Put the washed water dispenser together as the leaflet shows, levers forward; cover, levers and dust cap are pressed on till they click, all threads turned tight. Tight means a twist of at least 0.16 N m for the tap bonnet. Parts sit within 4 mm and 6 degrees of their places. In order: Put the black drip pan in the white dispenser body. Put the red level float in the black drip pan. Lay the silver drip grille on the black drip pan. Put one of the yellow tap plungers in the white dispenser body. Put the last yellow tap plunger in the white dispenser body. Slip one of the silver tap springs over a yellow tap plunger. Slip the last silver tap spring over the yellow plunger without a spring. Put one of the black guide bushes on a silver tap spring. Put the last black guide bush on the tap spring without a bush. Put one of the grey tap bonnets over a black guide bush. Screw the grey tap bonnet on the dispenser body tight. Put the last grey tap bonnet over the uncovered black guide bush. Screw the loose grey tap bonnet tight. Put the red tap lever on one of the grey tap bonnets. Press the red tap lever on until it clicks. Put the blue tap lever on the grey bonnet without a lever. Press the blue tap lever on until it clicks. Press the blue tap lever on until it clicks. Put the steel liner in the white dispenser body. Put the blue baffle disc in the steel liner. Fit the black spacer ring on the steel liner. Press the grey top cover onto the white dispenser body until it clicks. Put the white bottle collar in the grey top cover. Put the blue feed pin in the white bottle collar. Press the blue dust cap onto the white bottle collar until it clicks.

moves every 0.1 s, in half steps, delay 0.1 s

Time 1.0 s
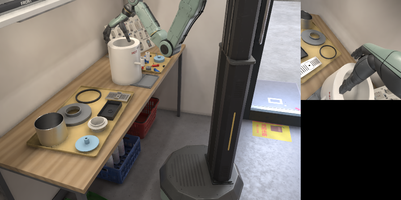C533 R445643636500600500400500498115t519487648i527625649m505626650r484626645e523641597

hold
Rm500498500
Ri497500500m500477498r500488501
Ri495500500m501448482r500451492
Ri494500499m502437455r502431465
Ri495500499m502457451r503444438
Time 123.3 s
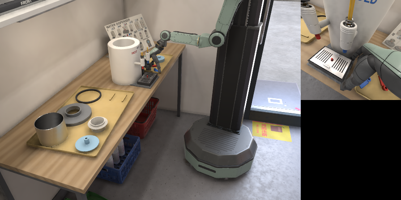C533 R494711661505593463405516526071t519495649i519617650m508553590r487548579e601649649

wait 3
Ri500501500
hold
Ri500501500
hold
Ri500502500
hold
R500500500
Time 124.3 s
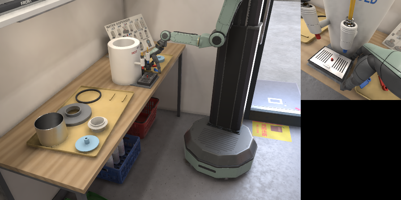C533 R494711661505593463405516526071t519495649i520618650m508553590r487548579e602649649

R502494500
R502494496
R502498490i500499500
R504500486
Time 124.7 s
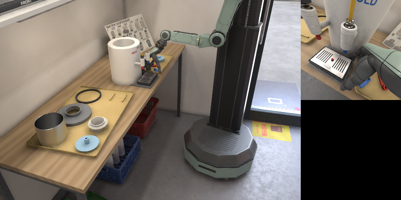C533 R494710661505593463405516526072t519495649i520619650m508553590r487548579e602650649

R504500488
R502504492
R500506498
R500504500
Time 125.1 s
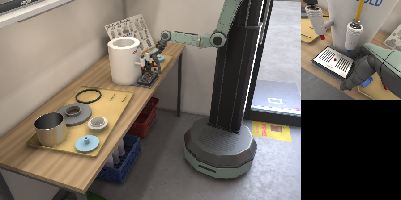C533 R495710659506593463405516526072t519495649i520618650m508553590r487548579e603650648

R502504500
R502504502
R502504504
R502504506i499499499
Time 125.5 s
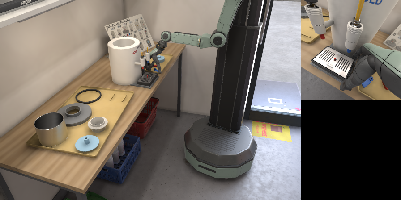C533 R495711659505593463405516526072t519495649i520618650m508553590r487548579e603650648

R504502508
R504502508i498499499
R504502506
hold
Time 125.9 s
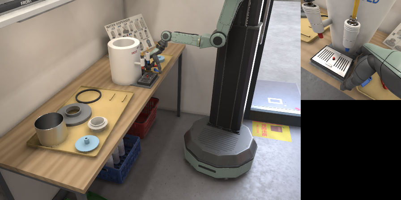C533 R495711660505593463405516526071t519495649i519617649m508553590r487548579e603650648

hold
Ri500500501
hold
hold
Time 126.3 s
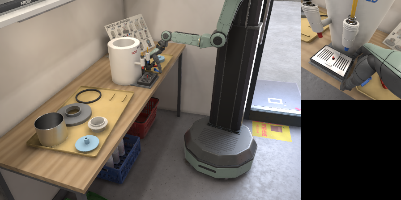C533 R496711661505593463405516526071t519495649i519618649m508553590r487548579e603650648

hold
hold
R500502502
R502502504
R502502506
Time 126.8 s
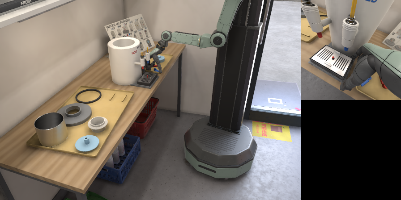C533 R496711661505593463405516526071t519495649i519618650m508553590r487548579e603650648

R502502506
R502502504
R502500504
R502498502
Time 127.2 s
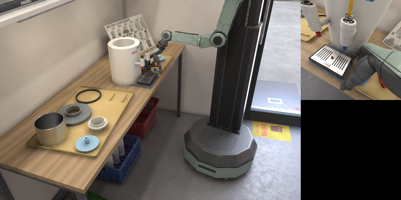C533 R496711662505593463405516526072t519495649i520618650m508553590r487548579e603650649

R500494500
R500488500500500500500
R500482500500498500500
R500484502504492502500
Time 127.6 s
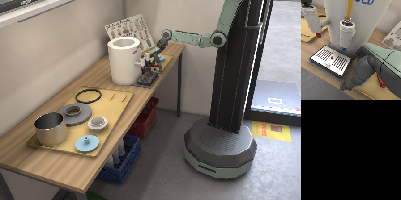C533 R496709662505593463405516526071t519495649i519618650m508553590r487548579e603650649

R498490504506486502500
R498496504506484502500
R498498504506482502500
R498498504508482502500
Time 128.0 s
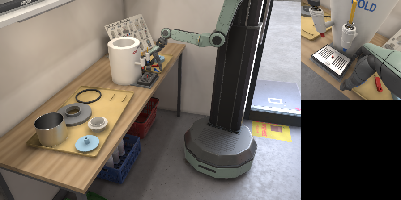C533 R496708663508594468402514516071t519495649i519618650m508553590r487548579e602650649

R498498506508484502500
R498498504506484502500
R500498504506482502500
R500498504508482502500
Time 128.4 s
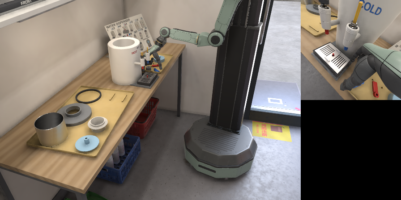C533 R496707664510596474401512504071t519495649i519618650m508553590r487548579e600649650

R498498504508484502500
R498498504506484502500
R498498504506482502500
R500498504508482502500
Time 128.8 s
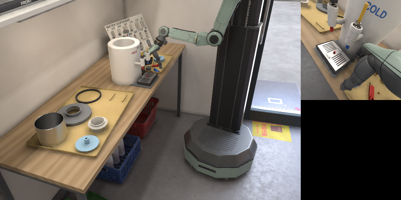C533 R496707666512597480401510493071t519495649i519618650m508553590r487548579e598649651

R500498504508482502500
R498498504506484502500
R498500504506484502500
R500500504508482502500
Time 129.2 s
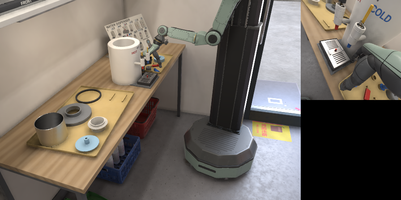C533 R496707667512599488403510478071t519495649i519618650m508553590r487548579e596648652

R500498504508482502500
R500498504506484502500
R500498504506484502500
R500498504
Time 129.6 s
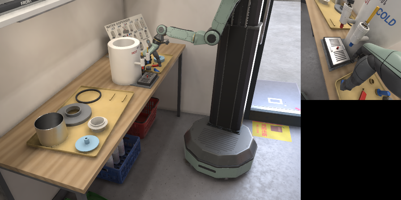C533 R495706668512599495406510467071t519495649i519618650m508553590r487548579e595648653

hold
hold
hold
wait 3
R498508496
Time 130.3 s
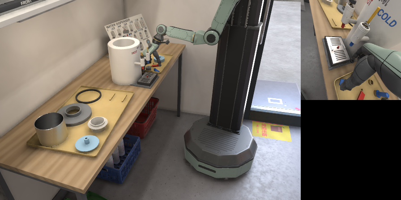C533 R495706669512599497407510464071t519495649i519618650m508553590r487548579e594647653

R496518492502498500500
R496518494
R496514496500500500500
R498514496
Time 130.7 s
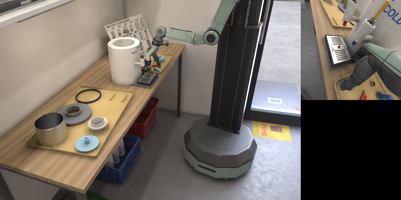C533 R495709668512599498408510463071t519495649i519618650m508553590r487548579e594647653

R500512498
R500508502
R500508502
R500506504
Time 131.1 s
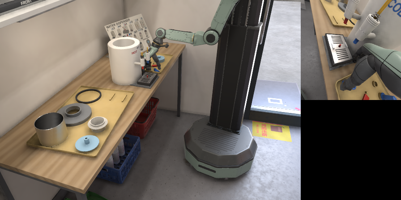C533 R494712667512599497408510463071t519495649i519618650m508553590r487548579e593647653

R500502508
R500500510
R502502508
R502502508
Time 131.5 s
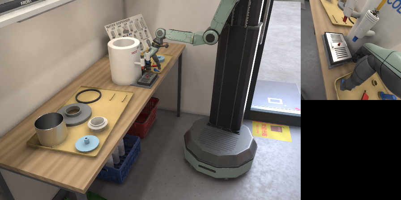C533 R495713669512599497408510463071t519495649i519618650m508553590r487548579e593647653

R502502508
R500500508
R502500506
R502500508
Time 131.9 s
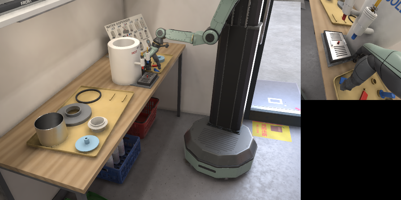C533 R495713671512599497408510463071t519495649i519618650m508553590r487548579e593647654

R502502508
R502500508
R504498508
R502494508
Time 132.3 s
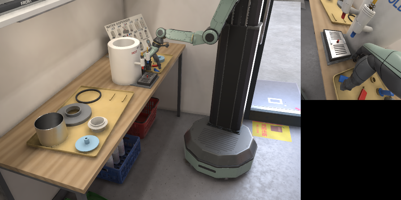C533 R495713673512599497408510463071t519495649i519618650m508553590r487548579e593647655

R502488508
R502484508
R504484508
R504484508
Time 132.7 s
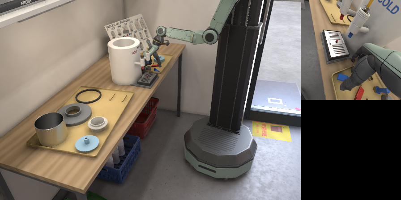C533 R496710674512599497408510463071t519495649i519618650m508553590r487548579e593647655

R502484508
hold
hold
hold
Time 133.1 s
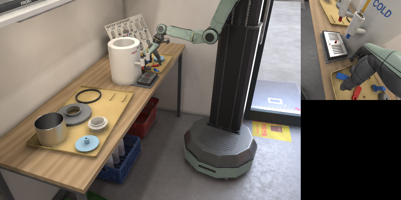C533 R496708676512599497408510463071t519495649i519618650m508553590r487548579e593647655

hold
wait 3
R494506504502500498500
R488512506502500496500
R488514506502500494500
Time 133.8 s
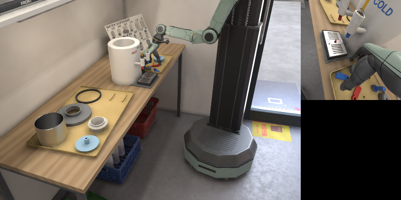C533 R496709676513599498408512463071t519495649i519618650m508553590r487548579e592646656

R490512506
R496512502
R500510500
R500508500
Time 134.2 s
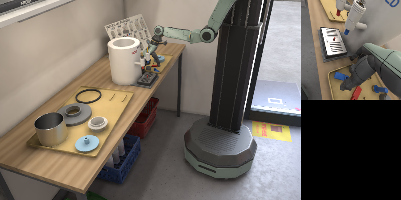C533 R494712677516599499408514463071t519495649i519618650m508553590r487548579e589645657

R500508500
R508506500
R516502498
R520502495i501499500
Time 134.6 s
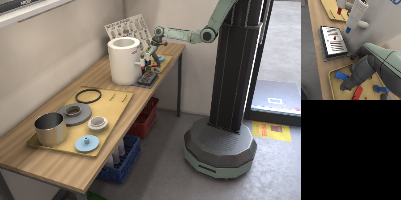C533 R495713677515599499408514463072t519495649i519618650m508553590r487548579e589645657

R520502495
R518502496
R518502496
R520502495
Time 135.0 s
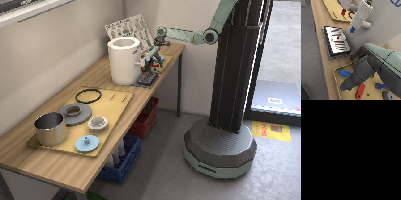C533 R499713676515599499408513463072t519495649i520618650m508553590r487548579e593647655

R520500493
R520500491
R520500491
R518502494500500498500i500499501
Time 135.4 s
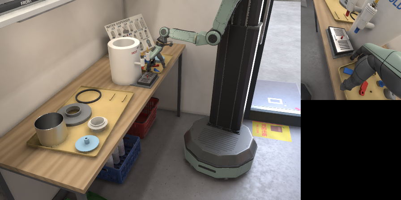C533 R504713674515599499408513464071t519495649i520618650m508553590r487548579e598648653

R518502494
R520502491
R520502491i500498500
R520502491i500498500
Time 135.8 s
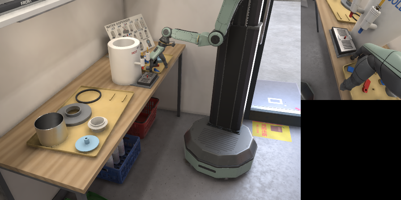C533 R508713673515599499408514464072t519495649i519618650m508553590r487548579e601649652

R520502493i500498500
R520502493
R520502491
R520502491
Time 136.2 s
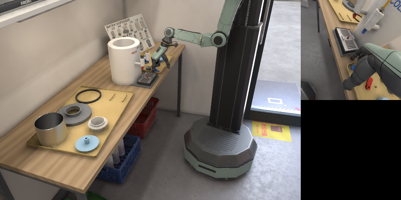C533 R512713671515599498408514464071t519495649i519618650m508553590r487548579e606650650

R518502494
R512500496
R504498498
R500492500i501499500
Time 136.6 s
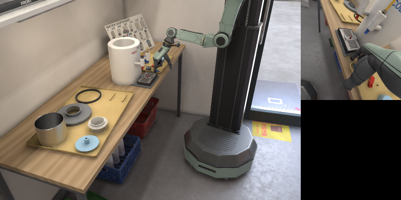C533 R515713670515599499408514464071t519495649i519617650m508553590r487548579e609651648

R500484500i500501500
R500478500
R500478500
R500486500
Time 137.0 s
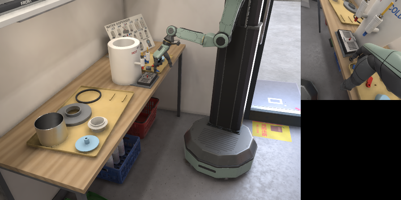C533 R515709670516599499408514464071t519495649i519618650m508553590r487548579e609651648

hold
hold
R500500500
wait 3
Rt500503500i500497500
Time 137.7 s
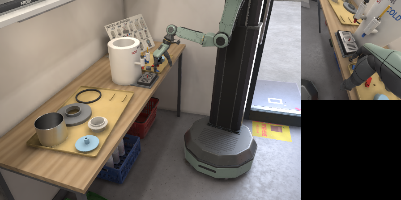C533 R515708670516599499408514464071t519495649i519617650m508553590r487548579e609651648

Rt500506500i500493500
Rt500509500i500491500
Rt500510500i500491500
Rt500510499i500490498
Rt500509495i500490492
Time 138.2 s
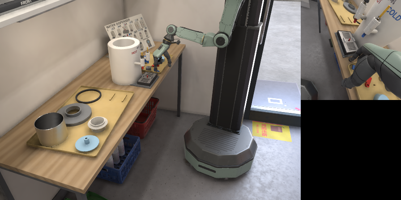C533 R515708670516599499408514464054t519506649i519606650m508553590r487548579e609651648

Rt501510488i501490487
Rt502510484i502491484
Ri502492489
Rt501506492i502492495
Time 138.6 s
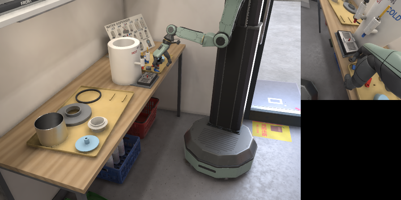C533 R515708670516599499408514464034t521519637i521592636m508553590r487548579e609651648

Rt501506496i501497499
Rt501506497i501497499
Rt500507499i500496499
Rt499497502i500497499m500500499r500500499
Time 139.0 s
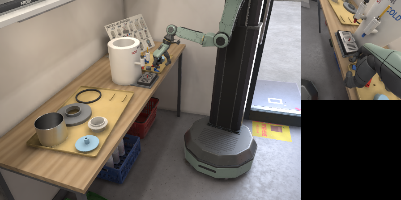C533 R515708670516599499408514464024t522526629i523585631m508553590r487548579e609651648

Rt500499500i500499500m500499500r500500501
Rt500502499i500499500
Rt501502498r500500501
Rt501503499i501496499m500500497r500500497
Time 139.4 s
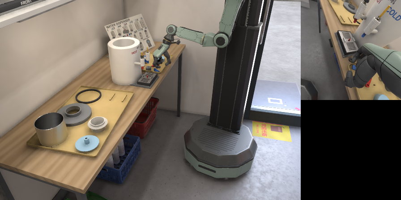C533 R515708670516599499408514464019t522529629i523582630m508552590r487548580e609651648

Rt500502500i500500501m500501500r500500499
Rt500501500i500499500
Rt500501501i500502501m500500502
Ri500501500r500500501
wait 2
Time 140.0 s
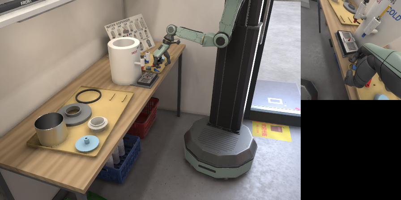C533 R515708670516599499408514464017t522531629i523581630m508553590r487548579e609651648

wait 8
R492500498500508502500
R476502497500524508500
R466502493502538512500
R464504493504548514500
